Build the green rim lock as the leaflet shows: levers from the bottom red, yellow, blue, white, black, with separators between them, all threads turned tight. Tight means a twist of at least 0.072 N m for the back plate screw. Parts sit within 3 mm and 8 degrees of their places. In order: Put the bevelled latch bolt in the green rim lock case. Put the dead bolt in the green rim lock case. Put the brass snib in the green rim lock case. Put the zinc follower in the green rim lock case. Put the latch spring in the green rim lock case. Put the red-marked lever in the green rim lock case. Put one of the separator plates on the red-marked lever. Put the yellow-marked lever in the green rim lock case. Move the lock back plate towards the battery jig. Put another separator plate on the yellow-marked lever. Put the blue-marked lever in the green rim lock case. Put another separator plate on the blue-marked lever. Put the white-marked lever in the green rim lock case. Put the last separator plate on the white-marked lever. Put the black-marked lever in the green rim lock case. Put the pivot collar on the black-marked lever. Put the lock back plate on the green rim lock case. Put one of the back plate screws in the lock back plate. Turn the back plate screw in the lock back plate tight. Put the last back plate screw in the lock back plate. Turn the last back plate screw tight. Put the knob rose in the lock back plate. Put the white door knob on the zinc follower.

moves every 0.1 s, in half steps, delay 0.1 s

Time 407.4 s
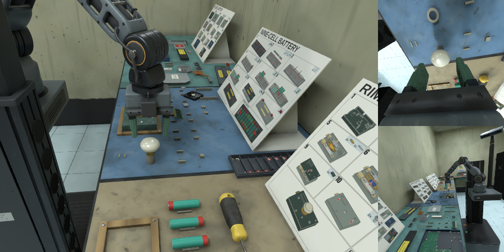C531 R483584381500600500599500516061e419489413

hold
R500508500
R500516500
R500514500501500502500
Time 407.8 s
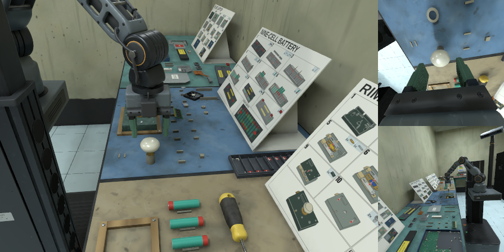C531 R483584381500600500599500516061e420489413

hold
hold
hold
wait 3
R497512499
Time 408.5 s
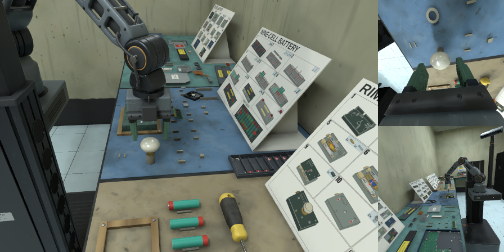C531 R483586382500600500599500516061e420490413

R496524501
R498530501
R500528500
R500524500
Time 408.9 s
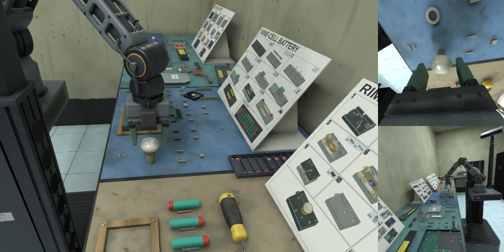C531 R483591382500600500599500516061e422491412

R500520500
R498512501
hold
hold
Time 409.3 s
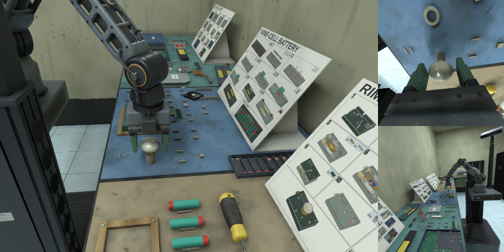C531 R483595382500600500599500516061e423493411

hold
R500500500500500500460
R500500500500500500460
R500500500500500500460
hold
R500500500500500500460
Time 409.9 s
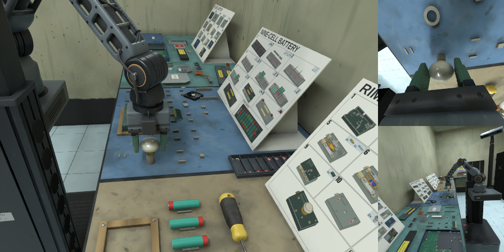C531 R483595382500600500599500516049e423493411

R500500500500500500490
R500500500500500500490
R500500500500500500490
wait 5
R500486500
R500470500
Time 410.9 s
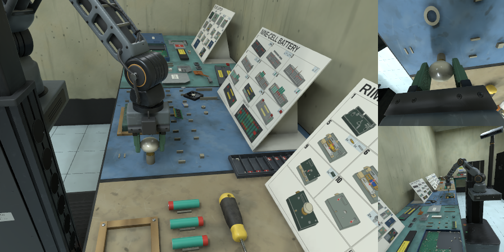C531 R483595382500600500599500516047e423493411

R500460500
R501458502
R498464511
R492472524
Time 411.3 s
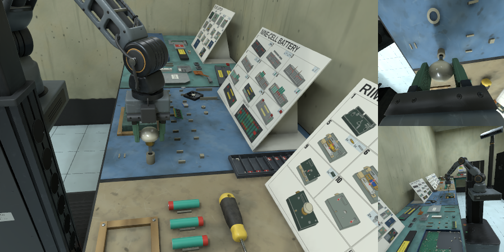C531 R483586382500600500599500516047e421490412

R484486555500498500500
R479494582
R473498603500496500500
R470498612500496500500
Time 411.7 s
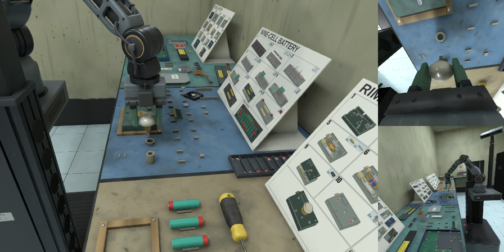C531 R479584396500600500599500517047e416484419

R468500616500496500500
R468500613500496500500
R472500601
R477498583502498499500
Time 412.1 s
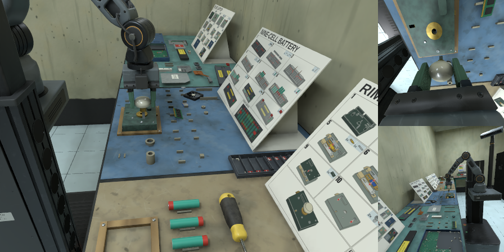C531 R472584421500600499598500520047e410478430

R483498560
R490500536501498502500
R497500517
hold
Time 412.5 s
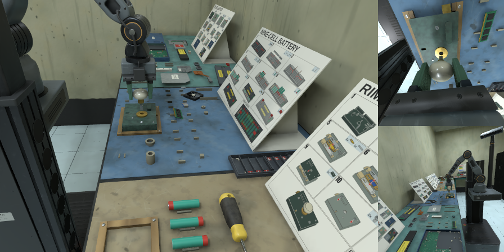C531 R468584433500600499598500521047e407476435

hold
hold
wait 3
R501500497
R501500497500502500500
